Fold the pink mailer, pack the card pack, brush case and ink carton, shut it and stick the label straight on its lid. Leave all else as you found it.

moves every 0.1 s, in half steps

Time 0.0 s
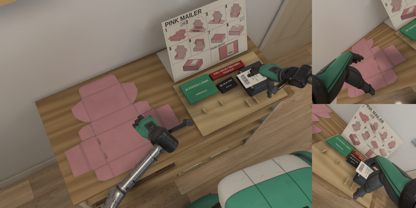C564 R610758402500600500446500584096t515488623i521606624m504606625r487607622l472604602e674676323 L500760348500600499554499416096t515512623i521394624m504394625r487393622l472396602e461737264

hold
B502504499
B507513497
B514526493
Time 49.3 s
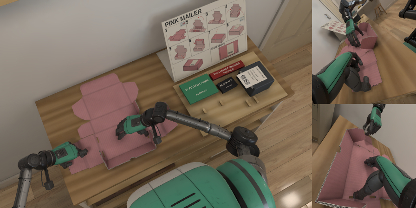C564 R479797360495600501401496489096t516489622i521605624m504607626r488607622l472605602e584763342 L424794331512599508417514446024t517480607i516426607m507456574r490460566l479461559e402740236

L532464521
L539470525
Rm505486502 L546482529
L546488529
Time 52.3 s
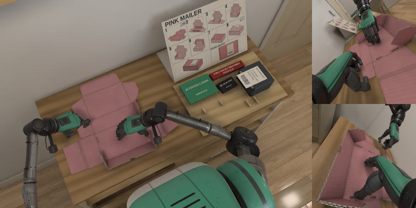C564 R479797359495600501401495488096t514489622i521605624m507602625r488607622l472605602e584763342 L424790362512599507417514447024t516480607i516426607m507456574r490460566l479461559e410743267

Rt495504500m500491503 L515582497
Rm500492503 L515556490
Rt496503500m500492503 L513524500
Rm499493503 L513506509
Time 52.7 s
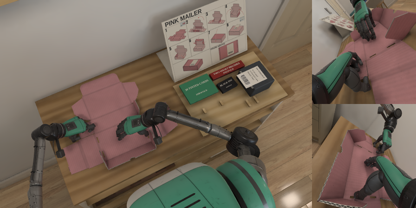C564 R479797359495600501401495488096t514490622i521605624m507602625r488607622l472605602e584763342 L428801361512599508417514446025t516481607i516426607m507456574r490460566l479461559e412747266

Rt497503501m499494503 L512504511
Rm498495503 L510498510
Rm498496503 L510488510
Rt498504501m498498503 L512476511t501497498
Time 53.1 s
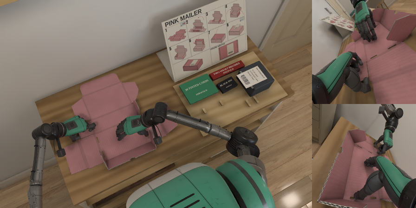C564 R479797359495600501401495487096t513488622i521605624m505601626r488607622l472605602e584763342 L428799361511599508417514446027t516484608i516426607m507456574r490460566l479461559e412747266

Rm498499503 L516466513
Rt499504501m498500503 L525462518t501495497
Rm498501503 L532462521e497484510
Rm498502502 L542468527t502495497e500486516
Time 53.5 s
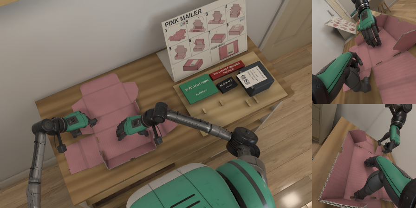C564 R479797359495600501401495487096t513489622i521605624m505602626r488607622l472605602e584763342 L432790363511599508417514446025t517482606i516426607m507456574r490460566l479461559e411744267

Rt500503501m498503502 L548480530e506492519
Rm498504501 L555492534t501497498
L555504534t500499500
Rt501502500m498504501 L553512533t500501501
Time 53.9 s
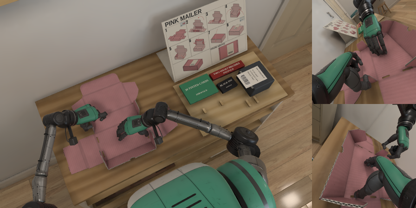C564 R480797359495600501401495487096t514491623i521605624m505604626r488607622l472605602e584763342 L443786369511599508417514447021t519477604i516426607m507456574r490460566l479461559e412743272

Rm498504501 L547518532t499502501
Rt502501500m497505501 L542526531t499503501
L538532527t499503501
Rm497505501 L525540520t499503501
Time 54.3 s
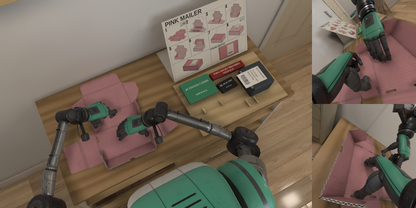C564 R480797359495600501401495486096t514491622i521605624m505604626r488607622l472605602e584763342 L452791373511599507417514447024t518480605i516426607m507456574r490460566l479461559e417745277

Rm497506501 L511546513t499502501
Rm496506500 L501546507
Rt502501501m496507500 L497540505t500501501
L497528505t501501501
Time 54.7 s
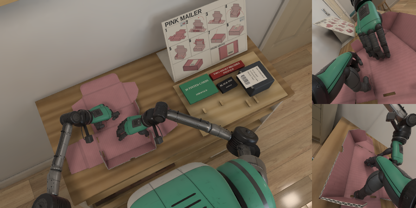C564 R480797359495600501401496486096t514491622i521605624m505604625r488607622l472605602e584763342 L453799374512599508417514446025t517481606i516426607m507456574r490460566l479461559e419748278

Rm496508500 L495512504500500500500
L483482498504502505500
Rt503501500m497507500 L467460494506502510500t500498500i500503500e470474480
Rm497505501 L447454490510502515500t500492500i501508500
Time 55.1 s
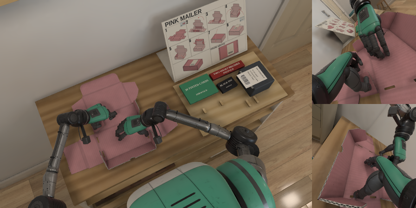C564 R479797359497600501401497486096t515490622i521605624m503610624r488607622l472605602e584763342 L449793373507599511416512448024t518481607i517427607m507456574r490460566l479461559e417746276

L435470486510504515500t500488500i502512501
Rm498502502 L429490485510504515500i501510500
Rm498500502 L433504489510504512500t500493500i501505500
Rt503501501 L455510494505502507500i500501500
